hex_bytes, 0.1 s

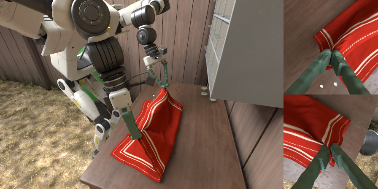R -30 330 314, 25 96 -13, 16 -17 -97, 2. L 103 325 625, 33 89 -31, -91 22 -35, 1. Camera 463, -2 51 86, 100 3 0

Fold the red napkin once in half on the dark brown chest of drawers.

73E783885854792800FFF7388B98547967797FFF56
